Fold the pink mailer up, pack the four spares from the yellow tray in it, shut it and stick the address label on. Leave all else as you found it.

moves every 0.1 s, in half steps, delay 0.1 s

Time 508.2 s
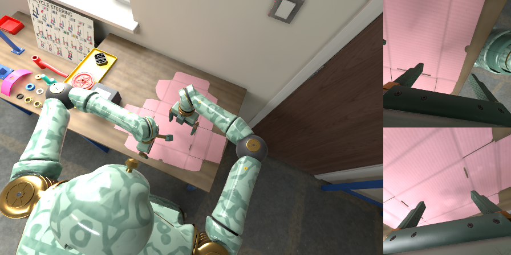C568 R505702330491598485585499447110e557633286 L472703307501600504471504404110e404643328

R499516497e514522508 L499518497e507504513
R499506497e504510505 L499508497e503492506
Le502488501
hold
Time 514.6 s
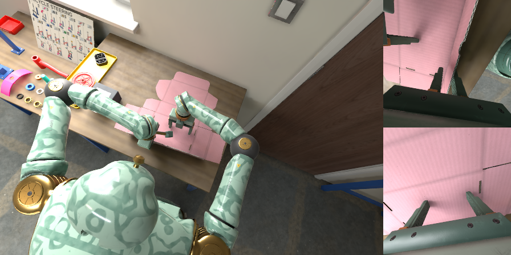C568 R504714331495599485595501470089e555641290 L472704313503599511472512405021e403641331

hold
L501500503499500502479
hold
hold
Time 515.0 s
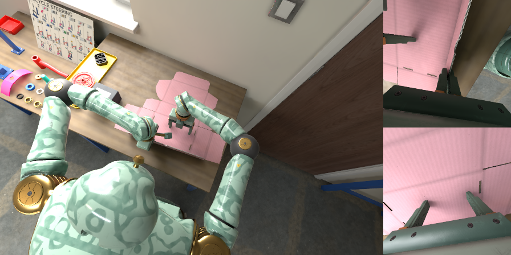C568 R504714331495599485595501470089e555641290 L472704312503599511472511405003e403641331

L500502500
hold
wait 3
R499510497496500498480
R504486493500500500460
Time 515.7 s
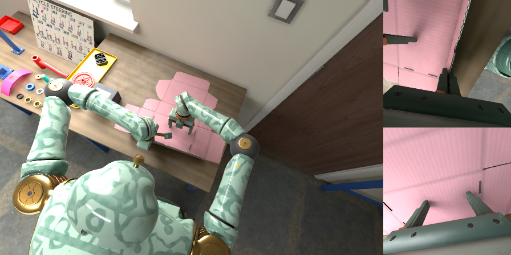C568 R504714331495599485595501470089e555641290 L472704312503599511472512405003e403641331

R525462475511500506467
R546440454521502512470
R554438443525502514500
R554442439523502513491
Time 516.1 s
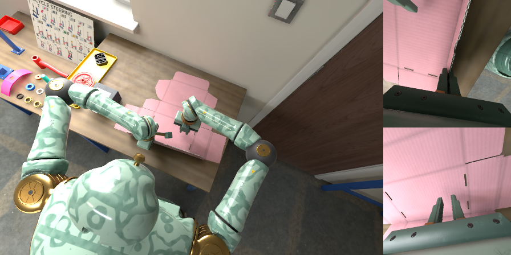C568 R510705324489599495595509470020e567637283 L472704312503599511472511405003e403641331

R551448428516502509500
R549456420507500504489
R545462415501500503500
R539472412
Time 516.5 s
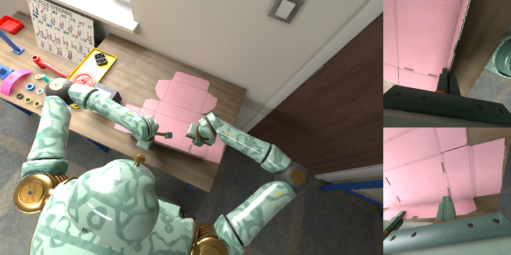C568 R521695309484599506594517471000e586632265 L472704312503599511472511405003e403641331

R524498411
R507526417498500499500
R496554445
R495568479
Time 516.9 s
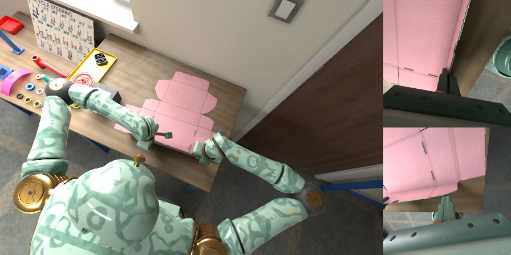C568 R525697292484598506594517471000e595633251 L472704312503599511472511405003e403641331

R499560513
R506542540
R507522558
R504508566
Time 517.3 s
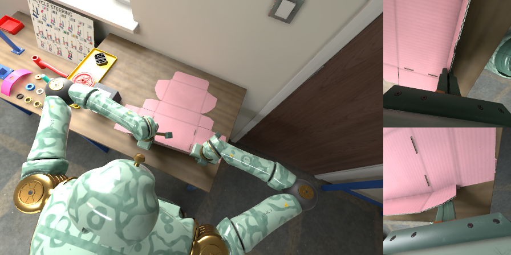C568 R526708296484599505594517471000e594639254 L472704312503599511473511404003e403641331

R491500566
R473498561
R456500547
R444500531
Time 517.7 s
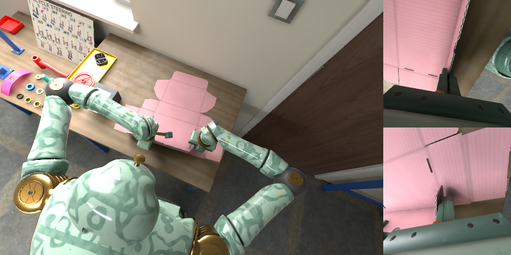C568 R522708310484599505594517471000e589639263 L472704313503599511473511404003e403640331

R438500509
R440500489
R451498473
R464498466
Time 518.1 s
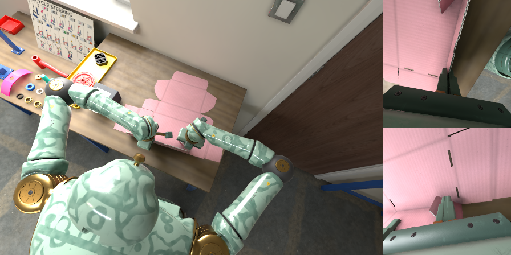C568 R510709310484599505594517471000e581640272 L472704312503599511473511404003e403640331

R480500475
hold
hold
hold
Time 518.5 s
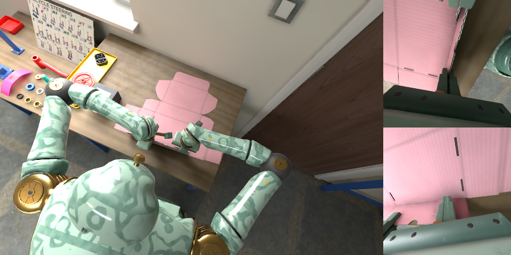C568 R506708307484599505594517471000e579640274 L472704312503599510472511405003e403641331

hold
R502498538498500499510
R500496578495500497540
R496502589484498491540
R493512578477498487540
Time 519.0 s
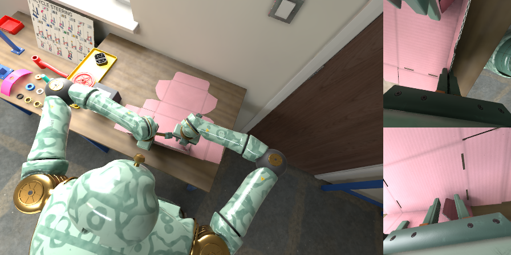C568 R506708317486599502594514470043e576639277 L472704312503599510472511405003e403641331

R488518567475498486540
R491522554477498487517 L500502500501498498540
R494532531486500492500 L500502500501500498540
R499538511495500497500 L497502501497500496533
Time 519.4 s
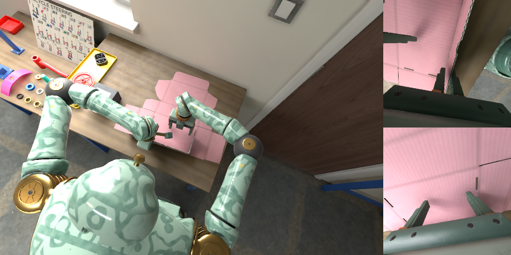C568 R504712330495599484596500470090e558640288 L472704312503599511473511404027e403641331

R500526500 L481500505489500487500
R503524499 L460504514481502480500
L447508521479502477500
L443508521481500480500
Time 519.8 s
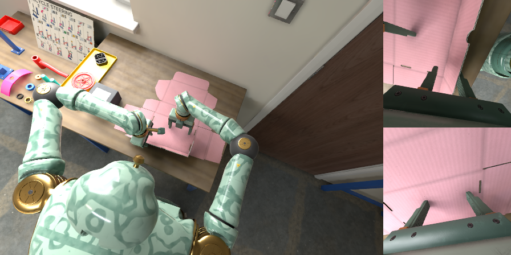C568 R504714331494599484595501470089e555642290 L466705314513599501473505404045e392646329

L435514523488500489500
L432518528
L453516540
L483510552
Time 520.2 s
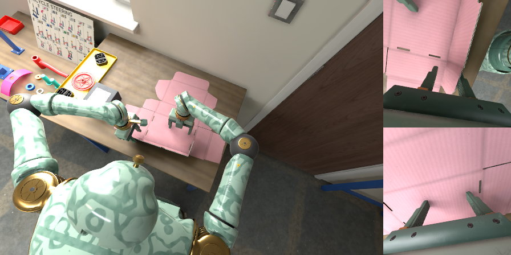C568 R504714331494599484595501470089e555642290 L452708319521598494473500404045e371652321

L511506559
L532502559
L546498548
L556498535
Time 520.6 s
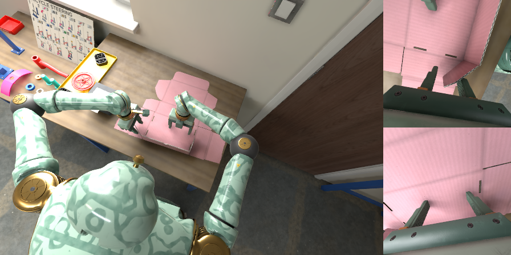C568 R504714331494599484595501470089e555642290 L455709330520598494472500404045e372653321

L561500513
L563502494
L556500474
L542500461501500498500
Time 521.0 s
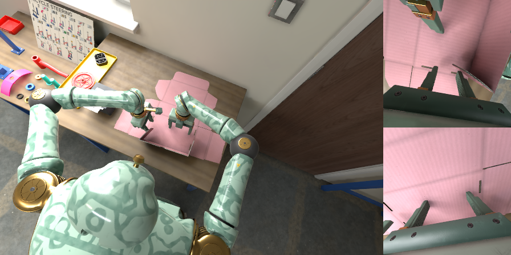C568 R504714331494599484595501470089e555642290 L468708332520598494473500404045e385653327

L525500454
L512500454
L502500471
L500500491
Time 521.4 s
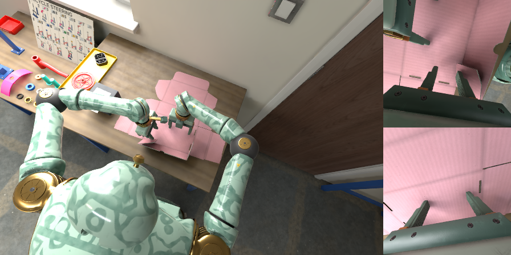C568 R504714331494599484595501470089e555642290 L473708322520598495472501404044e390653328

hold
hold
hold
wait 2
L501502503
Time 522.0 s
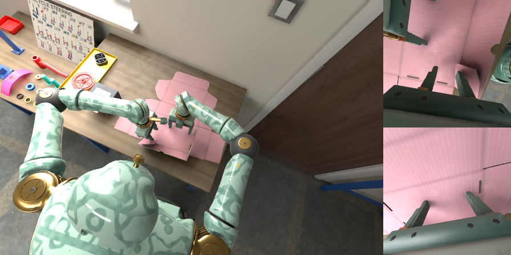C568 R504714331494599484595501470089e555642290 L473708322521598495472500404045e390653328

hold
L501504503
hold
L501502503
L502500508
L513496539500498500500
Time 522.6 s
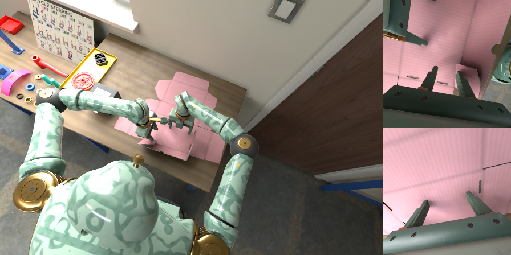C568 R504714331494599484595501470089e555642290 L473708322521598494472500404045e390653328

L520494571499492502500
L514494574498478504500
L503494561497462505500
L494494552497452505500
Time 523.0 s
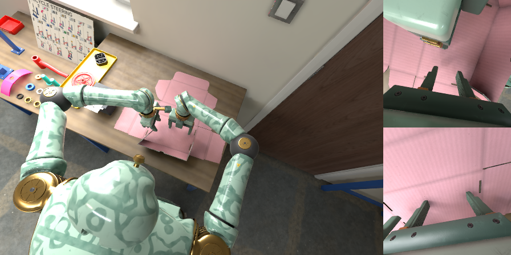C568 R504714331494599484595501470089e555642290 L476707335519598496484499401045e393652329

L490494547497448505500
L487496543496448507500
R501522498499500497481 L487498543496448507500
R501506498 L486500542494448506500
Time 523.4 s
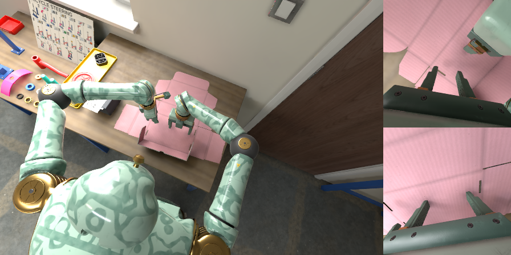C568 R504714331494599484595501470089e555642290 L473706344516599499522496403045e394648330

R510488499 L482504540494448506500
R539472508498500499500 L478504536494448506500
R567462519 L476504530495450504500
R582466525502500501500 L476506530494448503500
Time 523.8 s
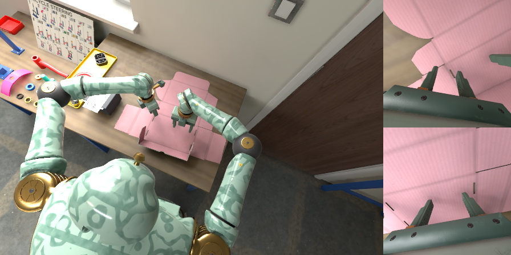C568 R509710332495599484595500470070e557639289 L469706353512599500558493419045e395645330

R585476524506500501486 L475510532494448503500
R587492521513500501500 L475510532494448503500
R590508515518500501479 L475508529494450503500
R591516514521502503500 L474508531494450503500
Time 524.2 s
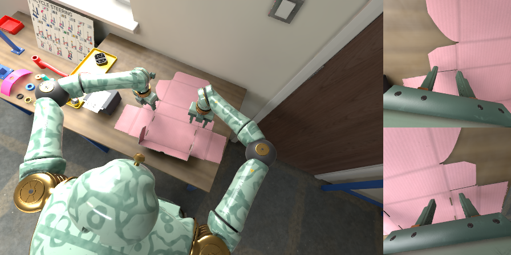C568 R527706337494599490595503470044e566636284 L464708360510600499584491447045e394644330

R585518512521502503500 L476508530494452503500
R553512507513500501500 L486506517496470503500
hold
L498500499
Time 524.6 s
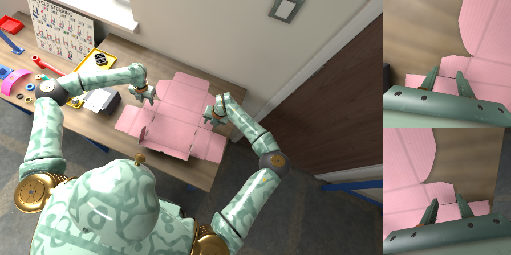C568 R542709340493600502595508470043e577638275 L460710365508600498596491473045e394643330

hold
L501500498500500500500
hold
R500506500 L500508500
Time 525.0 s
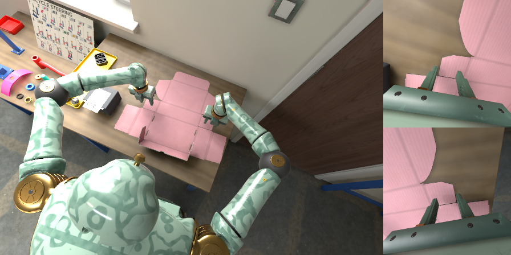C568 R542709340493600502595507470043e577638275 L460710365508600498596491473045e394643330

R503522499501500503500 L500522500
R503530499 L501528498
R501526498 L501526498
R498516499 L500516500
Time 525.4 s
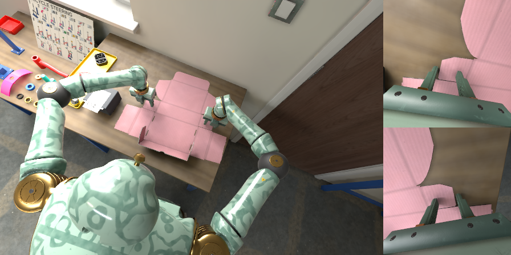C568 R542714340492600503595509471043e578641275 L460714365508600498596492473045e395646330

hold
L500510500498500499500
hold
hold
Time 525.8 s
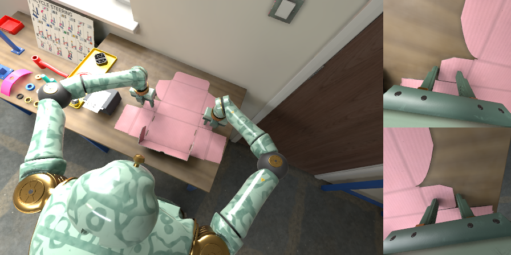C568 R542714340492600503595508471043e577641276 L460714365508600498596492473044e395646330

R496506500 L503508499
R491504500 L506506497
R487504502 L512506495
R482504504 L516506495
L515506494
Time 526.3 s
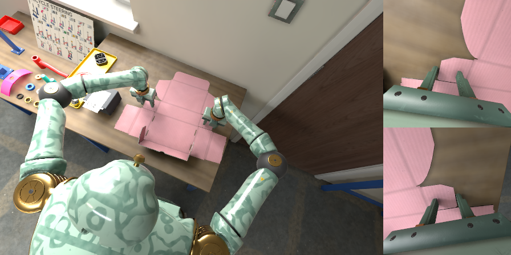C568 R541714340493600503595508470044e577641276 L461714364507600498596493473046e396646330

hold
L512504495498502495500
hold
R493502501
R493496501 L512498495
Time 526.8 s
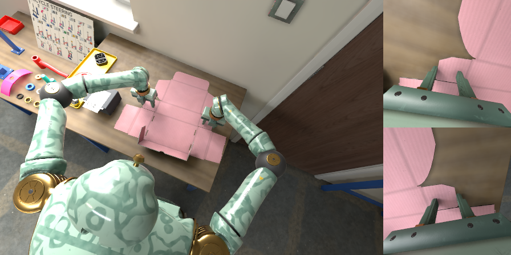C568 R541714340493600502595507470045e576641277 L461715364507600499596493473046e396646330

R493492501 L511492497
R498490499 L504492497
R505492496 L496494498
R505502496 L494502499
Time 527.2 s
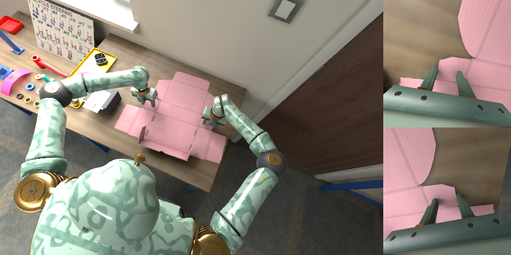C568 R541713340493600502595508470044e577641276 L461714364508600498596492472045e396646330

R503510499 L497510501
R493508501 L508508498
R486502504 L514504496
R489496503 L514498496
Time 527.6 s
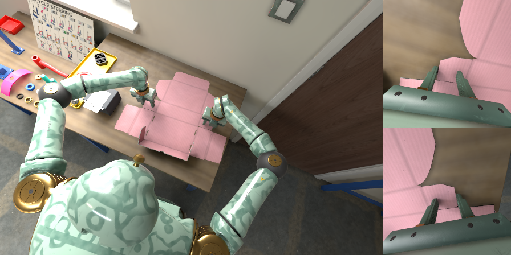C568 R541714340492600503595508470044e577641276 L461714364508600498596492472045e395646330

R489486503 L512488495
R487476502502500505500 L512476495498500492500
R486468501503498511500 L514466492497500489500
R482464504504498514500 L518464492496500486500
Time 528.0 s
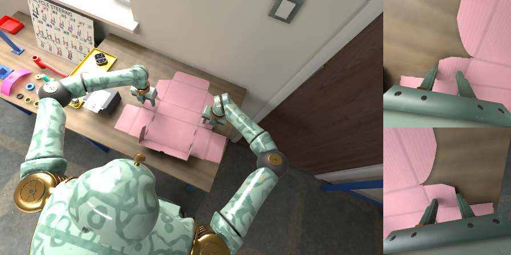C568 R541711340492600503595509470045e577640276 L462711364509600498596490473046e396645330

R477464504505500516500 L523464492495502484500
R472464505505500516500 L526466489495502481500
R468468508505500516500 L532468488495500481500
R469470510505500516500 L531470490495500484500
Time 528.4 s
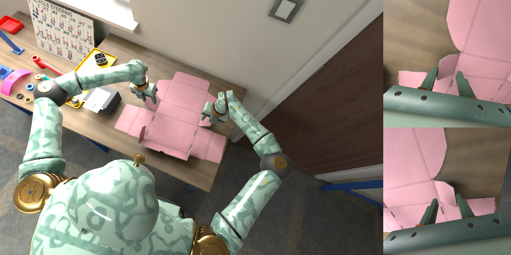C568 R537704341482598505594518471044e578638274 L465704363519598495594480472045e393643329

R466470508505500516500 L534468489494500485500
R462474511506500515500 L537472486496500486500
R459480512506500515500 L542478487496500486500
R455486512506500515500 L544488486496500486500
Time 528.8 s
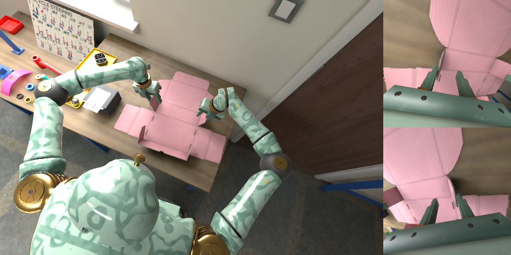C568 R529698344472596509591530472044e578638275 L473698361529595492592470473045e394643330

R454494513504500514500 L544494486496500486500
R454506513502500513500 L544506486496500486500
R457520511503500511500 L542518487497500489500
R463530509502500508500 L536530488498500492500
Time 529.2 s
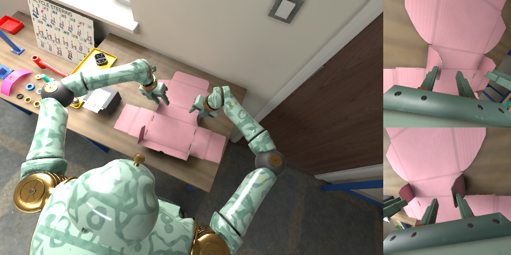C568 R520698347463592511588539472043e576641277 L483698358538592489588460474045e398645330

R473538508502500505500 L528538490498500495500
R481540505 L520540493
R486540504502500501500 L513540493
R491534500 L506534497e507514499
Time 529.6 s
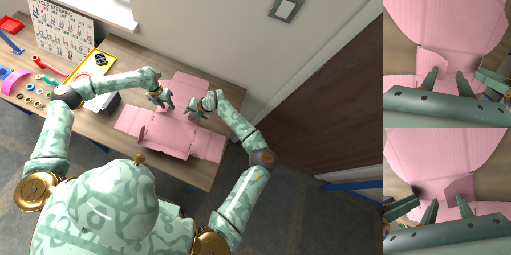C568 R514706348460591512587542473043e573647280 L488706356541591488587458474045e402650331

R496526500 L504526497e504508500
R498516499 L503514499
hold
L501508498
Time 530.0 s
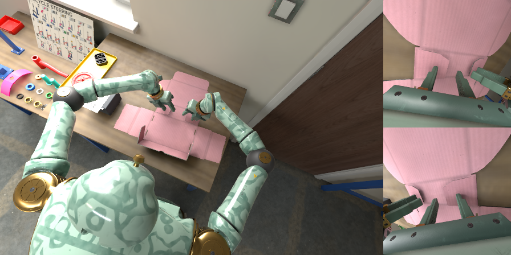C568 R513710349460591513587542473043e572650280 L489710356541591489587458474044e403652331

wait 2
R501502498500500500503 L498502499500500500503
R509484496497500496500 L490482501500500504500
R523464492496500491511 L476462507501500510509
R530456487494500483500 L466458508503500520500
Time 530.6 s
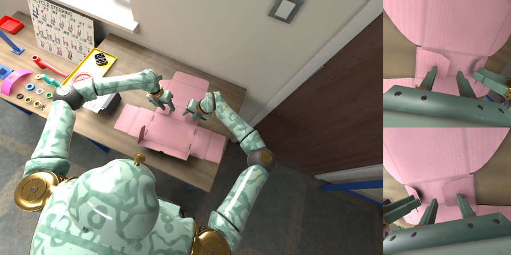C568 R515708348462592512588540473056e572649280 L488708357538592489588460474055e403651331

R531466481489500478500 L463474509501502528500
R528486474483498477500 L467496509494502531500
R524502465478496478496 L470514509487504532497
R521510459474496481500 L471520507483504532500
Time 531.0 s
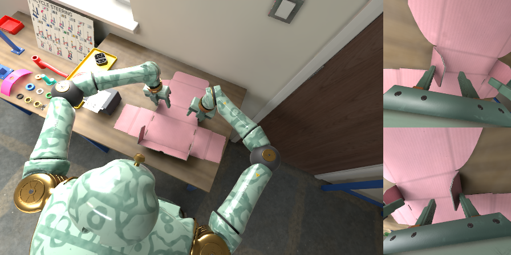C568 R521703343477597502593523471056e571640281 L480704359519597486594478474056e406644331

R521510459474498481496 L473520508484504530500
R521512459474498481500 L473522508484504530500
R519510462476498482500 L473522508485504528500
R509506475483498489500 L484512505490502518500
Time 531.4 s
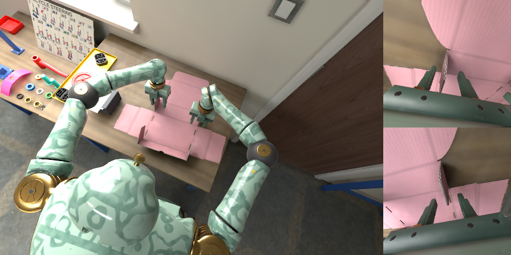C568 R525705335490598483595504470050e567636283 L474709361497596473596495473053e419645331

R503502490 L496502500496500507497
hold
hold
hold
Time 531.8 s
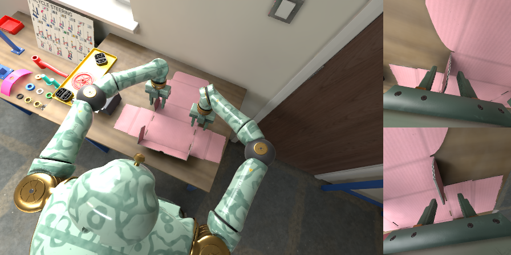C568 R526706333494597478595500470050e565636284 L473710361492595470596500473050e425646330

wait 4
L497498496
L497496496
hold
hold
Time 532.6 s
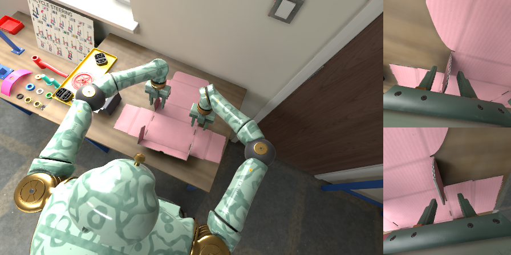C568 R526706333493597478595500470050e565636284 L473710361492595470596500473050e424646330

hold
L499500497500502500471
hold
hold
L500498500
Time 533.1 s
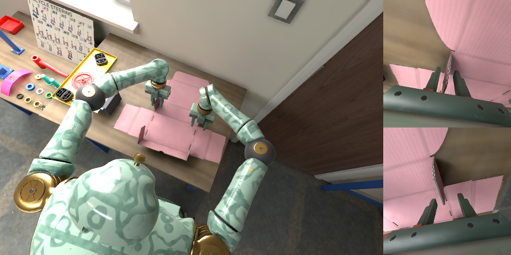C568 R526706333493597478595500470050e565636284 L473710361492595470596500472021e424646330

L500498500500498500480
hold
hold
hold
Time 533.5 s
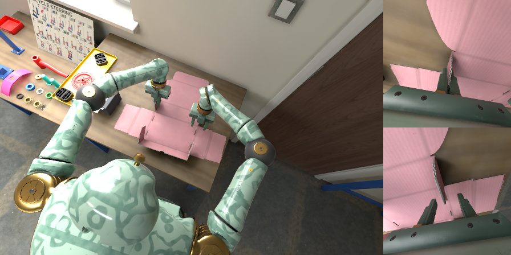C568 R526706333493597478595500470050e565636284 L473710361492595470596500473002e424646330

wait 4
L499498497505500498500
L498496495518500496500
L497496494527500492500
L497496494531500490500
